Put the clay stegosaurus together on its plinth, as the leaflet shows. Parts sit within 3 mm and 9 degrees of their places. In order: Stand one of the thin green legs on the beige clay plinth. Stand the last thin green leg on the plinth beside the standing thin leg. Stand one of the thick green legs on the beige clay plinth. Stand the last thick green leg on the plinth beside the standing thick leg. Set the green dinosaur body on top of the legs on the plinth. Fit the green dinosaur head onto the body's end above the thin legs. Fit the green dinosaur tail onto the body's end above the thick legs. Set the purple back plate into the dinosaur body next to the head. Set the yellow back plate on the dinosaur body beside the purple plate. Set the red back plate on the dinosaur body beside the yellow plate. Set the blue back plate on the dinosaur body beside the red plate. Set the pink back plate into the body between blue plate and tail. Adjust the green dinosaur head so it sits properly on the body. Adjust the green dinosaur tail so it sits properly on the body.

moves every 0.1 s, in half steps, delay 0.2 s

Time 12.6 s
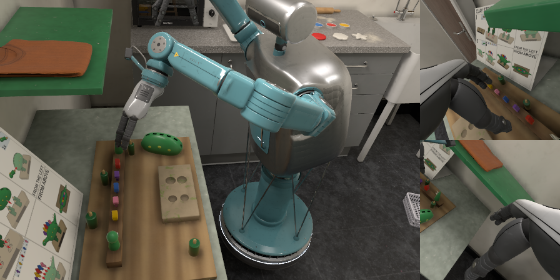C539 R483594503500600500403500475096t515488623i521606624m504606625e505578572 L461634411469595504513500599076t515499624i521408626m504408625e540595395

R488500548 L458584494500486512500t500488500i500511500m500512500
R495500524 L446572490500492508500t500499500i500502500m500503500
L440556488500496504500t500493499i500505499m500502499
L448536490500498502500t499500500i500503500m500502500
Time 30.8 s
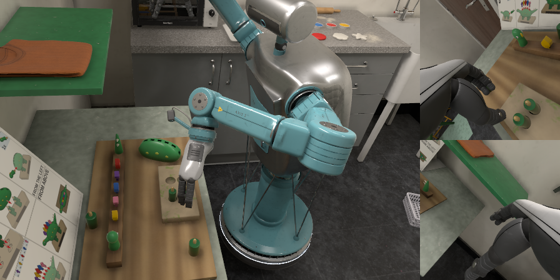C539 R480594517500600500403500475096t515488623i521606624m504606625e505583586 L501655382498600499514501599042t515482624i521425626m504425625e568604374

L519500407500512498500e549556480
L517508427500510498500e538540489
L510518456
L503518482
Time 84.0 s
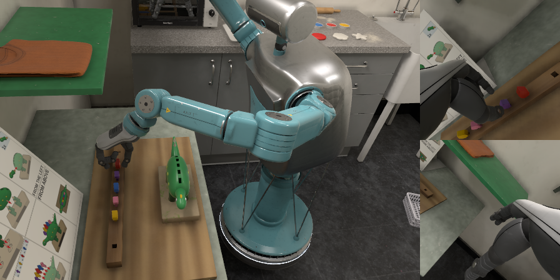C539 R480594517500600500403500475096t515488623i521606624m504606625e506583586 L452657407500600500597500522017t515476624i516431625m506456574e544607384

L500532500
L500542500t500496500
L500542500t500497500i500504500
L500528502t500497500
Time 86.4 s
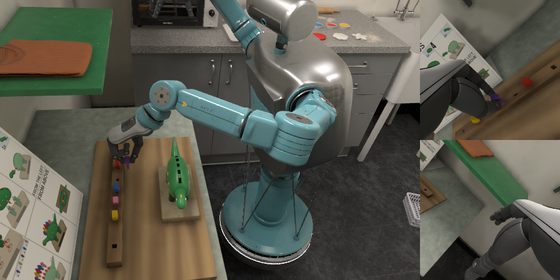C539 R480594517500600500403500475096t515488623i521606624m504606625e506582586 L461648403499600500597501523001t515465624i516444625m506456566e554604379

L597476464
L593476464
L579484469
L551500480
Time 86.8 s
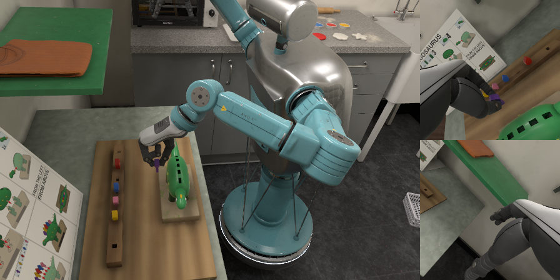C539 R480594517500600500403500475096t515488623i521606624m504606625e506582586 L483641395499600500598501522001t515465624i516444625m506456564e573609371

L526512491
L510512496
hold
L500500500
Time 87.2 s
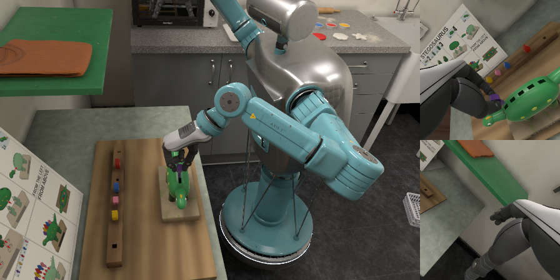C539 R480594517500600500403500475096t515488623i521606624m504606625e506582586 L495640390499600500598501522001t515465624i516444625m506456564e583614368

hold
hold
L498502500502500500500
hold
L500504500504500500500
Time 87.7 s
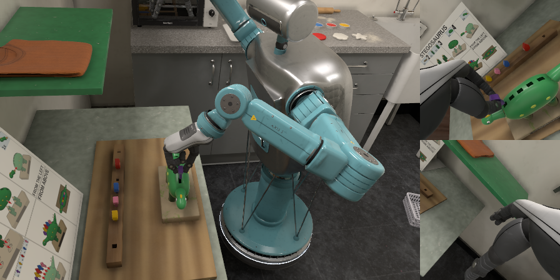C539 R480594517500600500403500475096t515488623i521606624m504606625e506582586 L495641390500600500598500522001t515465624i516444625m506456564e584615368

L500506498
L500508498502500500500
L500510500
L500512500
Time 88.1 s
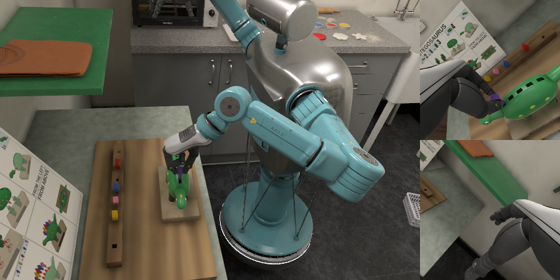C539 R480594517500600500403500475096t515488623i521606624m504606625e506582586 L495642390500600503598499522001t515465624i516444625m506456564e584615368

L500512500
L500512500
L500510500
L500510500
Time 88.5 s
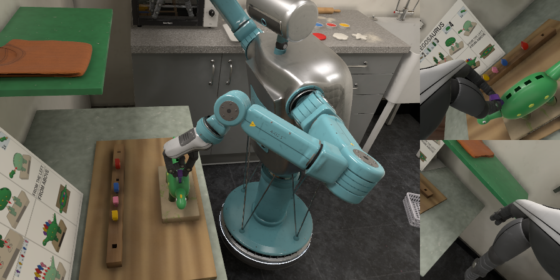C539 R480594517500600500403500475096t515488623i521606624m504606625e506582586 L495644390500600503598499522001t515465624i516444625m506456564e584616368

L500510500
L500508500
hold
hold
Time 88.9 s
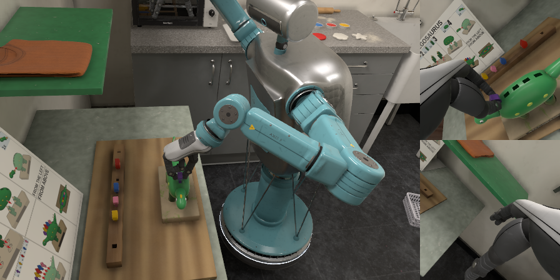C539 R480594517500600500403500475096t515488623i521606624m504606625e506582586 L495647390500600503598499522001t515465624i516444625m506456564e585617368

Lt501492498i501507498
Lt500499500i500501500
Lt500501500i500499500
Lt500502500i500499500
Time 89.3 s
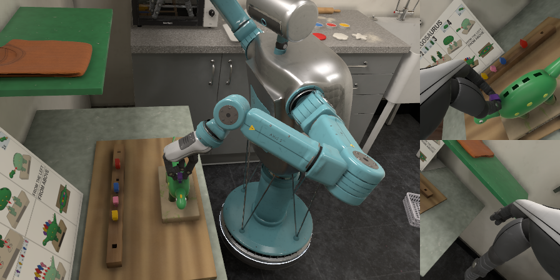C539 R480594517500600500403500475096t515488623i521606624m504606625e506582586 L495647390500600503598499522001t515465624i516443626m506456564e585617368

Lt500502500i500498500
Lt500502500i500498500
Lt500507500i499492500m500500502
Lt500508500i499490500
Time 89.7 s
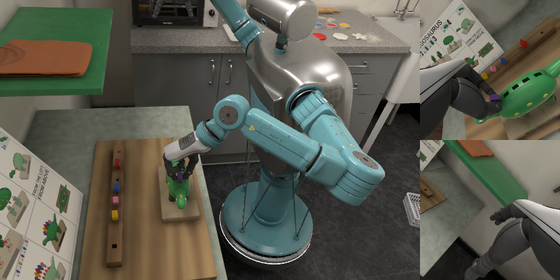C539 R480594517500600500403500475096t515488623i521606624m504606625e506582586 L495647390500600503598499522004t515468624i516441626m506456564e585617368

Lt500506500m500501507
Lm500500504
Lm500500503
Lm500500502
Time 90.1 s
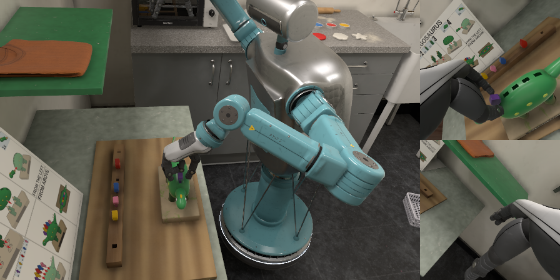C539 R480594517500600500403500475096t515488623i521606624m504606625e506582586 L495647390500600503598499522016t515475624i515432626m507456567e585617368

L500494500
L500482500m500500502e502490502
L494466496m500500502e494480504
L480452489m500500502e482472507
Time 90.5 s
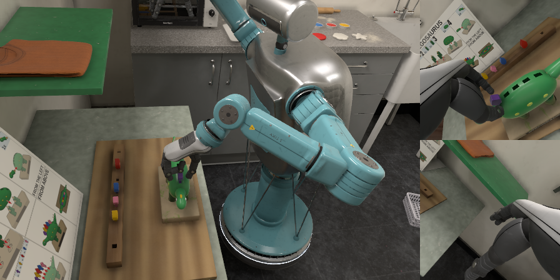C539 R480594517500600500403500475096t515488623i521606624m504606625e506582586 L495646390500600503598499522017t515476624i515431626m507457571e585617368

L459458482m500500502e466470509
L437488472m500500502e454472512
L421520465498500500500
L414534461
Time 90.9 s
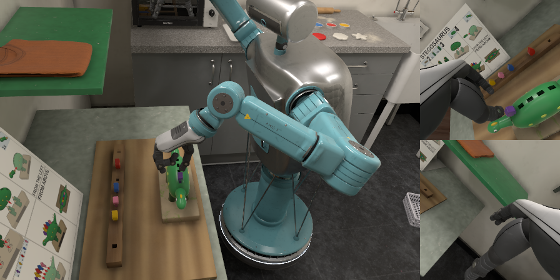C539 R480594517500600500403500475096t515488623i521606624m504606625e506582586 L489638387500600503598499522017t515476624i515431626m507457573e581612369

L415536463
L415536463498498502500
L421538465496498502500
L431546469
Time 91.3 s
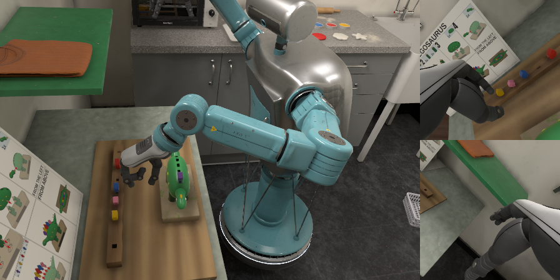C539 R480594517500600500403500475096t515488623i521606624m504606625e506582586 L471644379501600502598499522017t515476624i515431626m507457574e567609372

L447550476e455514516
L471546487e476512507
L490532494e494508500
L498516498
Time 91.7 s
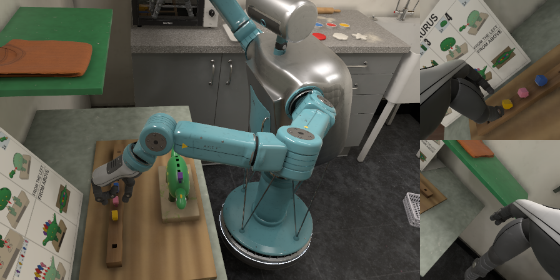C539 R480594517500600500403500475096t515488623i521606624m504606625e506582586 L458654374500600501597499522017t515476624i515431626m507457574e555611376

L500504500
hold
hold
L500518500t500498500i500503500
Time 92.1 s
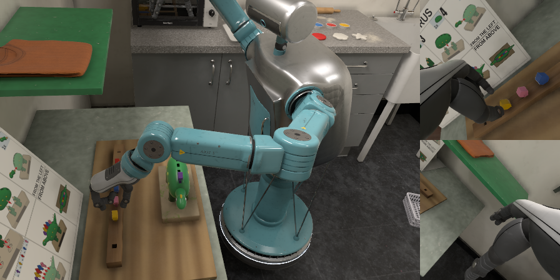C539 R480594517500600500403500475096t515488623i521606624m504606625e506583586 L458657373500600501597500522017t515476624i515431626m507457574e554612376

L500534500t500495500i500507500
L500544500t500495500
L500540502t500495500i500507500
L500526500t500496500i501507500
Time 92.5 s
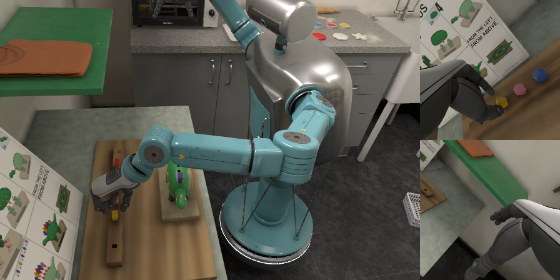C539 R480594517500600500403500475096t515488623i521606624m504606625e506583586 L458661373500600501597500522012t515473624i515435626m507457574e554613376

L500510500t500496500i501507500
Lt500496500i501507500
Lt500495500i501507499
Lt500497499i501505498
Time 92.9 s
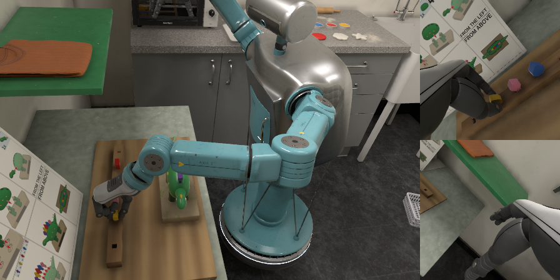C539 R480594517500600500403500475096t515488623i521606624m504606625e506583586 L458666374500600501597500522003t515468624i516442626m507457574e554616375

Lt501493497i502509496m500500498
Lt501487496i502513495m500500497
Lt501486496i502513495m500500497
Li502513495m500500497
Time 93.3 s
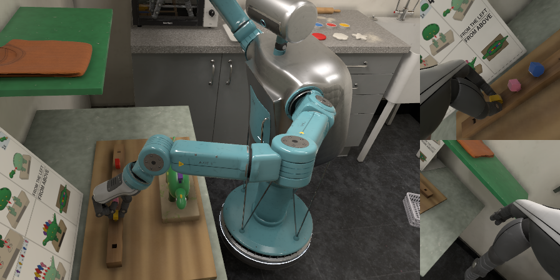C539 R480594517500600500403500475096t515488623i521606624m504606625e506583586 L458666374500600501597500522002t515468624i517445626m507457573e554616376

Lm500500497
Lm500500497
L500492500m500500497
L500476500
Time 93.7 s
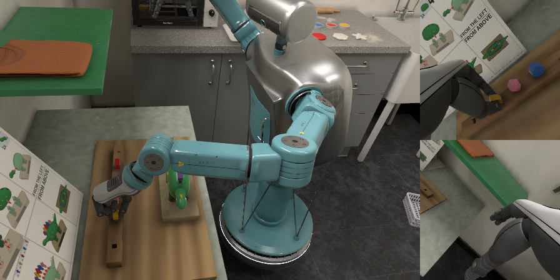C539 R480594517500600500403500475096t515488623i521606624m504606625e506583586 L458666374500600501597500522001t515467624i516445626m507457570e554616376

L506452504t502487496m500500497
Re500500502 L514428507e510468504
L531418517500500498500
L551422532m500499498
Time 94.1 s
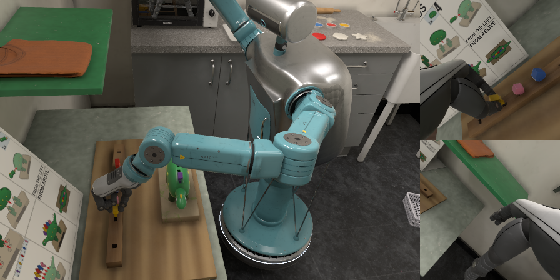C539 R480594517500600500403500475096t515488623i521606624m504606625e506583586 L458659374500600501597500522001t515467624i516445626m507457566e554614376

L568436541500500496500
L578450547
L582456551502500496500
L584458551502500494500e554490490
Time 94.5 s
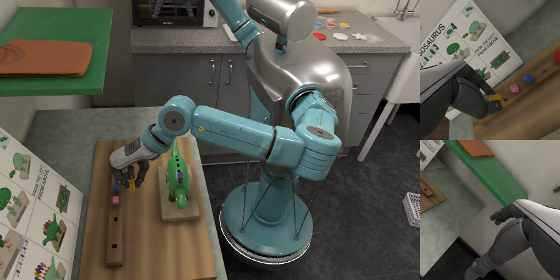C539 R480594517500600500403500475096t515488623i521606624m504606625e506582586 L470644381501600500597499522001t515467624i516445626m507456564e562608374

L582464549502500494500e550492492
L578476549502502494500e542506490
L561494538e528516491
L533518521
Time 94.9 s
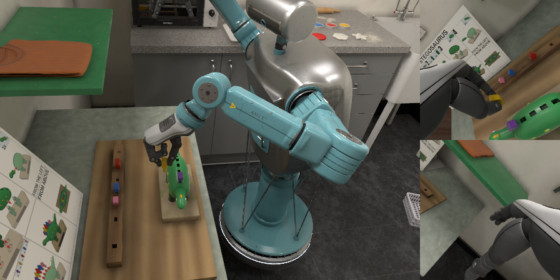C539 R480594517500600500403500475096t515488623i521606624m504606625e506583586 L487635391503600501597497522001t515467624i516445626m507456563e574607372

L510526508
L502516502
hold
hold
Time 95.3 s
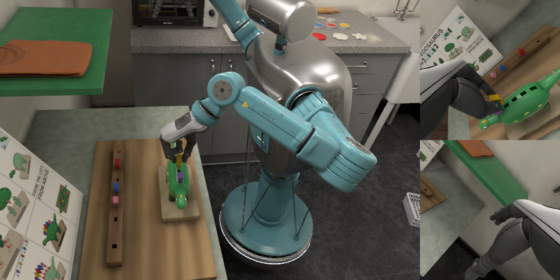C539 R480594517500600500403500475096t515488623i521606624m504606625e506583586 L494638395505600501598495521001t515467624i516445626m507456563e578610370

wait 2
L500502500500498500500
L502504500500498502500
L502506500500498502500
L500506500500498502500
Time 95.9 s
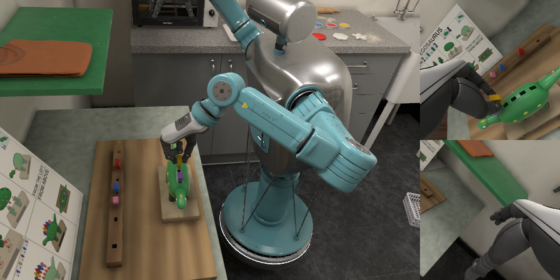C539 R480594517500600500403500475096t515488623i521606624m504606625e506583586 L494638395505600501597495522001t515467624i516445626m507456563e578610370

L500508500
L500510500
L500512500
L500512500
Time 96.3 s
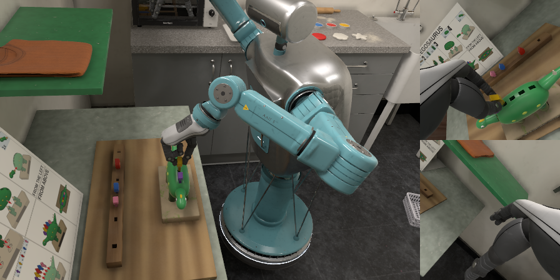C539 R480594517500600500403500475096t515488623i521606624m504606625e506583586 L494640395504600501597496523001t515467624i516445626m507456563e579611369

L500512500
L500512500
L500510500
L500510500
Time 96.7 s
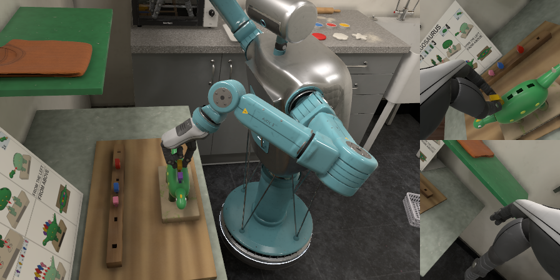C539 R480594517500600500403500475096t515488623i521606624m504606625e506583586 L494643395504600501597496523001t515467624i516445626m507456563e580612369

hold
hold
hold
Lt502493498i501506498
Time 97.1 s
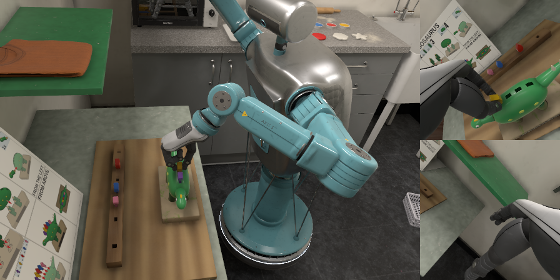C539 R480594517500600500403500475096t515488623i521606624m504606625e506583586 L494644395504600501597496523001t515467624i517445626m507456563e580613369

Lt501500500i500501500
Lt500501500i500499500
Lt500502500i500499500
Lt500502500i500498500
Lt500503500i500497500
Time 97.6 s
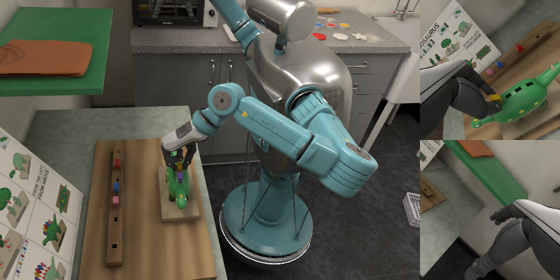C539 R480594517500600500403500475096t515488623i521606624m504606625e506583586 L494644395504600501597496523003t515468624i516444626m507456563e580613369

Lt500508500i499489499m500500502
Li499489500m500501507
Lt500504500i499491500
Lm500500503
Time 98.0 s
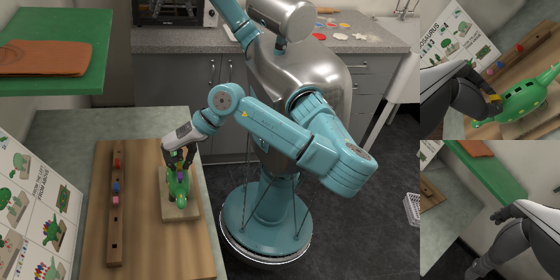C539 R480594517500600500403500475096t515488623i521606624m504606625e506583586 L494644395504600501597496523009t515472624i516439626m507456564e580613369

Lm500500502
Lm500500502
L500490500
L500474500m499500502
